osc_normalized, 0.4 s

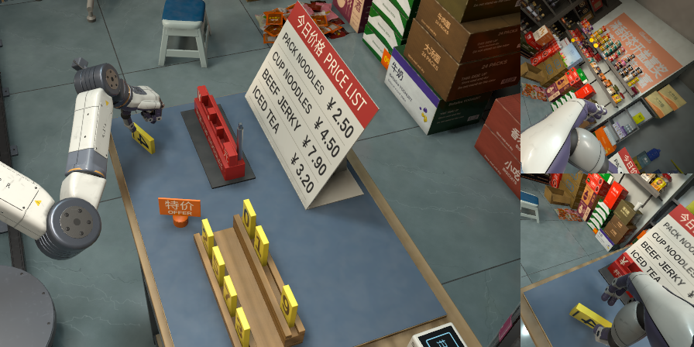R 546 -149 91, 1 5 -100, 99 14 2, 38, tips 15 20 124, 23 74 125, 7 73 125, -10 40 65, -22 39 60. L 512 87 386, 71 -70 12, -70 -71 -5, 96, tips 15 12 123, 21 -106 124, 4 -106 125, -13 -107 122, -28 -104 102. Camera 113 -1129 1069, 43 52 -74, 80 -59 5

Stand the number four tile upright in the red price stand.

[0.003, -0.040, 0.010, 0.425, 0.079, 0.001, 0.21, 0.000, 0.000, 0.000, 0.000, 0.000, 0.000, 0.000, 0.000, 0.000, 0.000, 0.000, 0.007, 0.000, 0.000, 0.000, 0.000, 0.000, 0.000, 0.000, 0.000, 0.000, -1.00, 0.000, 0.000, 0.000, 0.000, 0.000, 0.000, 0.000, 0.000, 0.000, 0.000, 0.000, 0.000, 0.000, 0.000, 0.000]
